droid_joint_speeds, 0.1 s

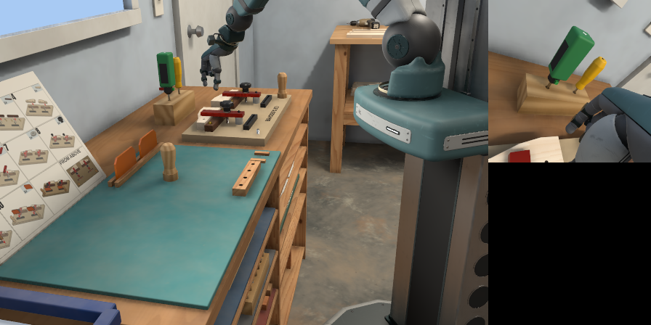R joints 62 38 96 8 11, 386 -562 939, 11 3 -99, 32 -95 1, 30, tips 15 16 124, 15 78 126, 6 44 74. Torso joints 635. Base. Camera 671 858 1284, -24 -89 -39, -96 27 -3

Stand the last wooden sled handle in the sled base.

[-0.37, -0.10, 0.19, -0.10, -0.15, 0.68, 0.000, 0.000, 0.000, 0.000, 0.000, 0.000, 0.000, 0.000, 0.000, 0.000, 0.000, 0.000, 0.00]
